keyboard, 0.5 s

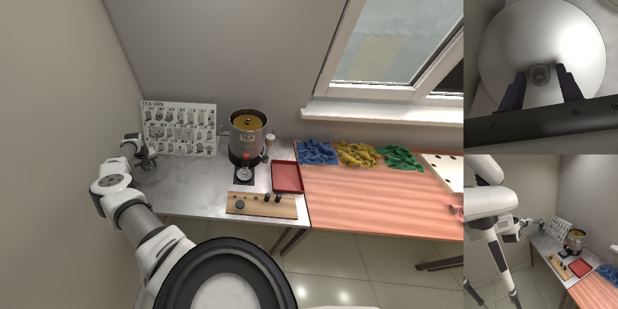R -442 714 553, -10 98 14, 82 0 57, 45. Base. Camera 744, 0 74 67, 100 0 0

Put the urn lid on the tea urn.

> a1 f1 x24
